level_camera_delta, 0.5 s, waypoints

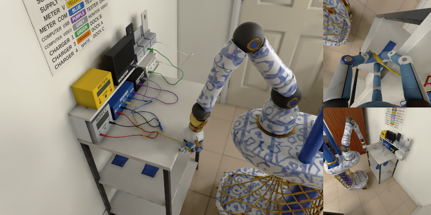R 82 949 762, -17 98 6, -91 -18 38, 25, tips 0 -21 147, 17 10 147, -18 10 147. Base. Camera 1749, -3 67 74, 100 4 0

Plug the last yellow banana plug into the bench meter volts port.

R499505500500500500501t500500500i501500500m500500500
